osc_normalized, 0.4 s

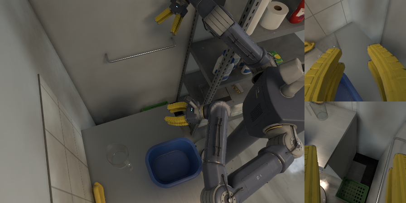R 599 -405 445, 59 58 -56, 65 -75 -9, 110. L 563 106 376, 85 -13 -50, -17 -98 -4, 41. Camera 629 563 1297, 1 -50 -87, -100 -5 1

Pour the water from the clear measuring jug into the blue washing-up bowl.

[0.000, 0.000, 0.000, 0.000, 0.000, 0.000, -1.00, 0.306, 0.111, -0.267, -0.057, -0.010, 0.431, 0.28]
